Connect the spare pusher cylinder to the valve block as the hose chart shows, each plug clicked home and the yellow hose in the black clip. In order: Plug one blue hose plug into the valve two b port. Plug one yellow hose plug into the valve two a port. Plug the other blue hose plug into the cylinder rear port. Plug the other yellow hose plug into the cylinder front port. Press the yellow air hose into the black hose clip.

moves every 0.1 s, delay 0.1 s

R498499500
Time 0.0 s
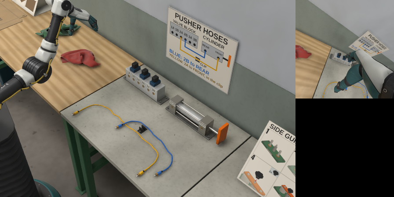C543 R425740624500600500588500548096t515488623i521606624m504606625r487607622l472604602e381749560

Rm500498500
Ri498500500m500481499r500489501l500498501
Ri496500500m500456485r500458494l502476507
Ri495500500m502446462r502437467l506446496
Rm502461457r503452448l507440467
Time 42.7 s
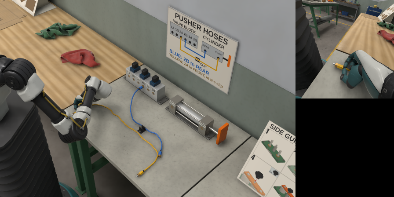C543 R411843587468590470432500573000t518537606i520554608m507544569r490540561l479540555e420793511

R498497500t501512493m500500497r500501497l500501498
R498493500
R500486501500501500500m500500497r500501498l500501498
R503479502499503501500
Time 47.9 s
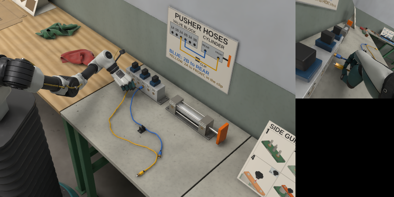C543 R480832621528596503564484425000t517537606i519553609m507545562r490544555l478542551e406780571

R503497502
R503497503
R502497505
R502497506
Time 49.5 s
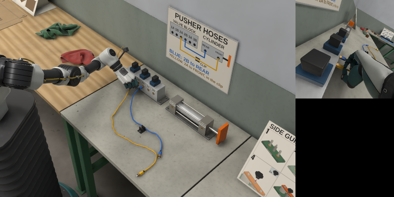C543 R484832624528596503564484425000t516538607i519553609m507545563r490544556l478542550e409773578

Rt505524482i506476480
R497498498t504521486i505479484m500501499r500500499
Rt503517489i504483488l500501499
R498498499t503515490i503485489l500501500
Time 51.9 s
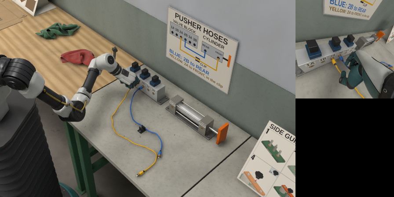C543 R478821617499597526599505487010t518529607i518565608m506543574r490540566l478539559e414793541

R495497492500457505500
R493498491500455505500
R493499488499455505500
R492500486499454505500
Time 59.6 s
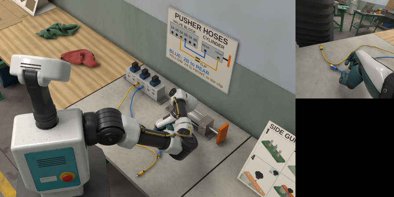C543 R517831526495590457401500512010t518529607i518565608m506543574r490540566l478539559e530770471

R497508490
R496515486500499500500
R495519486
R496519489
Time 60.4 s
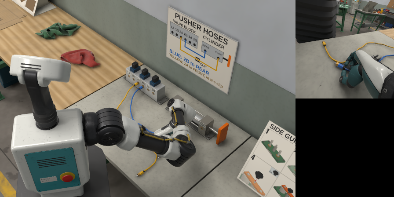C543 R516842519495590457401500511005t518532607i518562608m506543574r490540566l478539559e528774467

Rt500501500i501494500
Rt500501500i501494500
Rt499502500i500495500
Rt499503500
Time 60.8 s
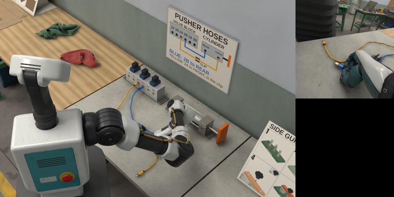C543 R516843519495590457401500511000t518535607i519556608m506543574r490540566l478539559e527775467

Rt499499499i500499499
Rt501510494i502489493m500500499r500501498l501500499
Rt502519488i504481486m501500497r500500497l501501497
Rt503522486i504479484r500500497
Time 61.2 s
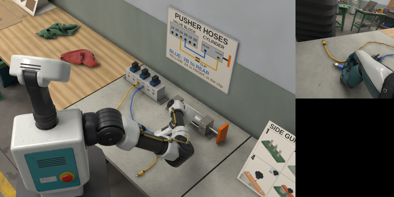C543 R516843519495590457401500511000t518535606i520554608m506543574r490540566l479539559e527775467

Rt502518489i502483488m500500497r500500497l501500497
Rt501514493i502487492m500500497r500500497l500500498
Rt501512494i502488493m500500497r500500497l500500498
Rm500500497r500500497l500500498
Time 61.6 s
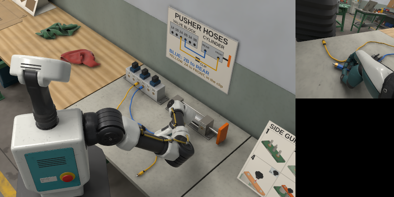C543 R516843519495590457401500511000t518536606i519553608m506543570r490540562l479540555e527775467

R499497500m500500497l500501498
R499493499m500500497r500501497l500501498
R499487500499501500500t501513493m500500497l500501498
R499481501499503500500m500501498
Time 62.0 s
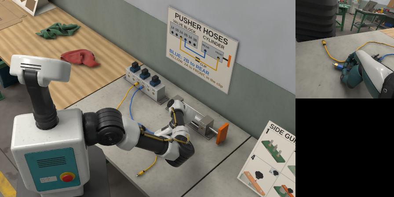C543 R516842519495590457401500511000t518536606i520553608m507543566r490540558l479541553e527775467

R499477504498507500500i502487492m500501498r499501499l500501499
R499473507498511500500
R499473511497515500500
R498475515496519500500t502514492i503486491m500501500r500502499
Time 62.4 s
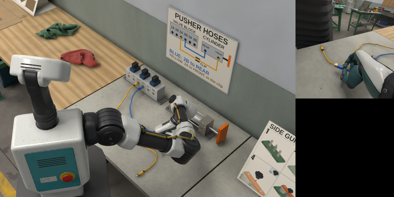C543 R516834521491589456402500520000t518536606i519553608m507544563r490541557l478542551e533768466

R497476520495522500500t502513493i503487492
R495475525495524498500
R494475530494525497500
R493473534493527496500
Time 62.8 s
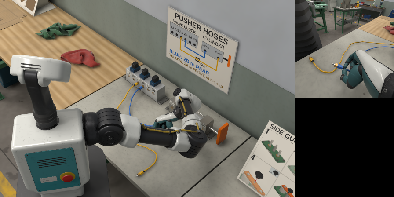C543 R515824529479586454412504547000t518536606i519553608m507545563r490543556l478542551e538759466

R492473537493529495500
R491474540493530495500t502515492i503486491
R491475541493532495500
R491477541493535494500t502517490i504484489
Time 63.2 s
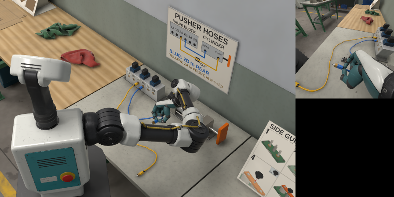C543 R512814544466584457438515577000t517536606i519553608m507545563r490543556l478542551e539756469

R492480539493536494500t503520488i505481486
R492482537494538494500t503522486i505479484
R493485534496540494500t504524483i506478481
R495489528497541494500t504526481i506476479
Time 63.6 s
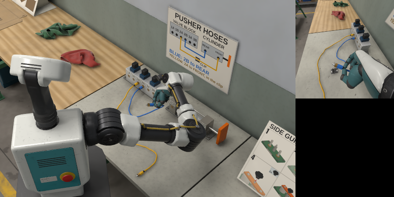C543 R509805561453583469485527595000t517537606i519552608m507545563r490543556l478542551e537759472

R497494522499542494500
R499498516501543494500
R500503508502544495500
R502506502504545495500t504526481
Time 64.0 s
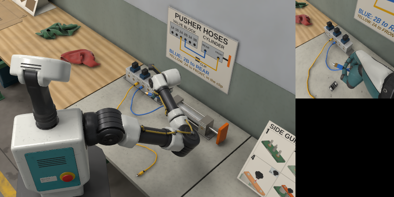C543 R508803573449586497542528586000t517537606i519552608m507545563r490543556l478542551e531768472

R504510495505544494500
R505514489505544493500
R506517485504543493500
R506519483503542492500
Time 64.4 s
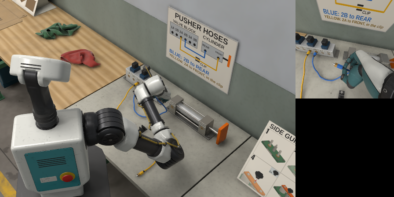C543 R511806573465588531587519546000t517537606i519552608m507545563r490543556l478542551e515785470

R505521483501540492500
R503522484499538492500
R502523486497536493500
R501522489495534494500
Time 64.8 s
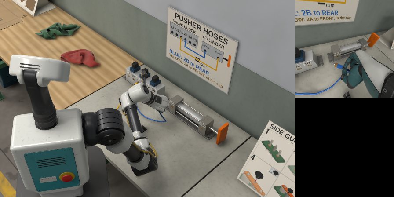C543 R514814567496589545599509491000t517537606i519552608m507545563r490543556l478542551e492798472

R500521494494532496500
R499520498493529498500
R499518502494526500500t504524483i505477481
R502517506496523502500t504521487i505480485m500500499
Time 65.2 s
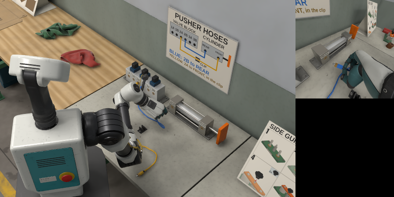C543 R516824565520592535585501448000t517537606i519552608m507545563r490543556l478542551e479797483

R506515509497518502500t503517490i504483488m500500498r500501499l500501499
R509512511498512502500t502515492i503485490m500500499
R509508510499507501500t503518489i504483487
R508504507t504520487i505481485m500500501l500499500
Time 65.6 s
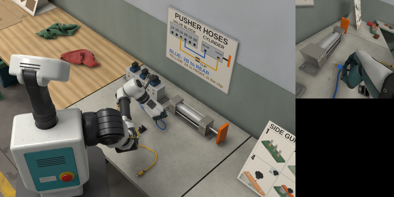C543 R518831568525594524568500427000t517537607i519552609m507545561r490544555l478543550e476790496

R505501504r500499500
R502499502t503516491i504485489m500500499
R500498501t502514493i503486491m500500499
Rt502514492m500500501
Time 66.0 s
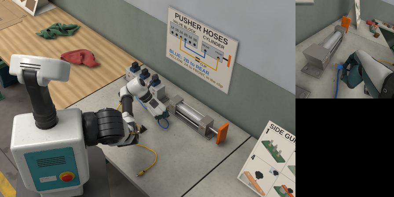C543 R521833570526594523566500425000t517537606i519552609m507545562r490543555l478542550e477788500

Rm500500501
hold
hold
hold
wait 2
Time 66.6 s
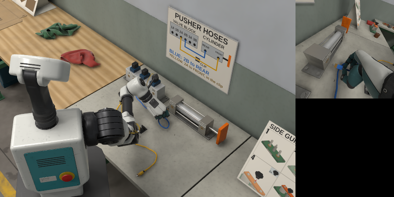C543 R521833571526594523567500425000t517536607i519552609m507545562r490543555l478542550e477787500

R500498498
hold
hold
hold
R502497501500504500500
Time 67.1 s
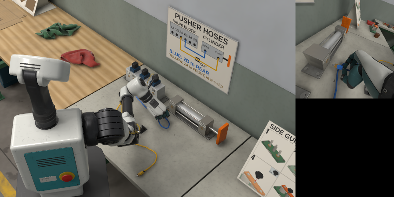C543 R521833571526594523567500425000t517536607i519552609m507545562r490543555l478542550e477788500

R506497503500507500500
R507496505500506500500
R506497505
R505498504
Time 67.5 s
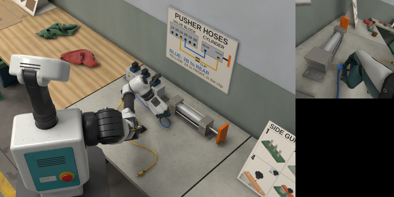C543 R524832572527594521561500421000t517536607i519552609m507545562r490543555l478542550e478784504

R504498503
R503497503
R502497504
R503497505
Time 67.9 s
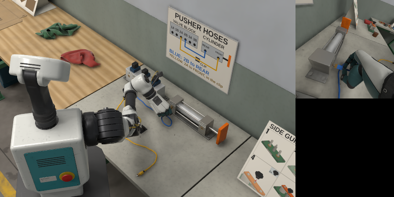C543 R526832574527594521561500421000t517536607i519553609m507545562r490543555l478542550e478782506

R504497506t503517490i504484488r500500501l501500501
R506496507t503519488i504482486
R507497507t504522486i505480484
R508496507t504524484i505478482
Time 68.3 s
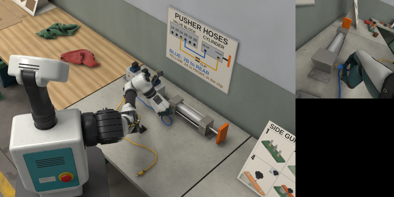C543 R526832575527594520561500421000t517537606i519553609m507545562r490543556l478542551e478779509

R509496507t505526481i506476479
R509496507t505527480i506475478
hold
hold
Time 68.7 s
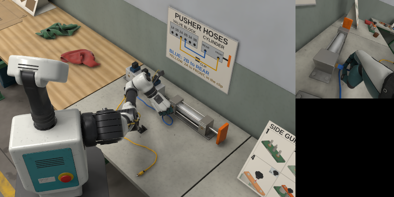C543 R527832576527594520561500421000t516537606i519553609m507545562r490543556l478542551e478778511

R501497501
R497498497
R497498496
R497498497
Rt505524482i506477480
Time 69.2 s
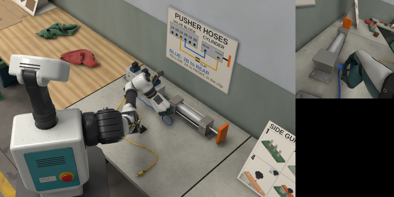C543 R527832576527594521561500421000t517537606i519553609m507545562r490543556l478542551e478780508

Rt505524483i506477481r499500499
Rt504520487i505480485m500500499r499501498l500501499
Rt503516490i504484488
R499498499t502514491i503486490r500500499
R500498500t502507495i502495494m500499505r500499502l500499501
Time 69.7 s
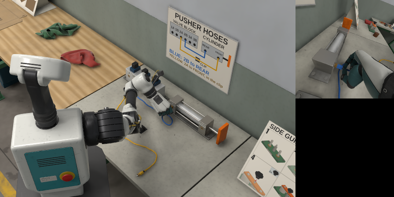C543 R526832576527594521561500421000t517537607i519553609m507545561r489544555l478543550e478780508

R500498501t501499499i500505498m500498510r500498505l501498506
Rt501495500i499508499m500499507r500497510l501497506
Rt500494501i498508500m500500506
Rt500496501m500500505l500500502
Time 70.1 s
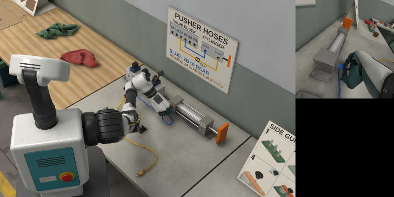C543 R527832576527594521561500421000t518535606i519558607m507543570r490541561l478540555e478779509

Rt500499500i499501500r500500502l500500502
R499497498t500497500i499503500
R497493497l501500502
R495487495500499500500i500502500
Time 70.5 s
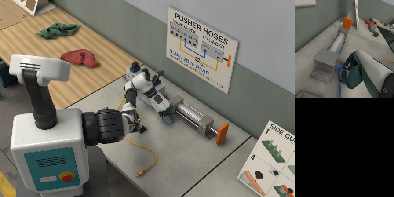C543 R527832576527594521561500421007t518531606i518563608m507543574r490540566l478539558e478779509

R493481493500497500500
R492479490500493500500l500499501
R492480489500487500500
R493483489500481500500
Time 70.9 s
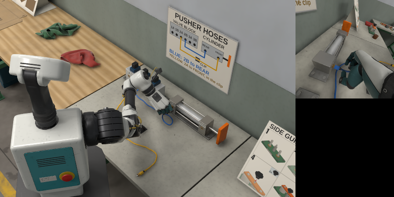C543 R524826574526594522565500424010t518529606i518565608m507543574r490540566l479539559e479784504

R495489491501475500500
R496494493502472500500
R496497495501468502500
R495497496501466503500
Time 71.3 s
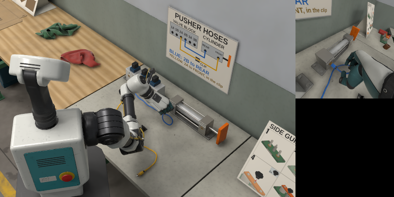C543 R522822571517594531586501449010t518529606i518565608m507543575r490540566l478539560e482792491

R495497497501463504500
R493497498500461504500
R492497499498459505500
R491498499497457505500
